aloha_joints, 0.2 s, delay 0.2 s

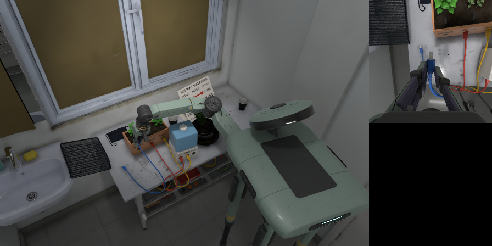R joints -14 117 -90 79 -74 84 -95, 573 524 252, 17 21 -96, 18 -97 -18, 16. Torso joints 599. Base. Camera -490 600 1404, 68 -22 -70, -31 -95 0
[-0.248, 2.039, -1.566, 1.380, -1.299, 1.458, -1.656, 0.13, 0.599, 0.000, 0.000, 0.000]

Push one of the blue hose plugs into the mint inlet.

[-0.221, 1.869, -1.558, 1.414, -1.430, 1.508, -1.717, 0.00, 0.600, 0.000, 0.000, 0.000]
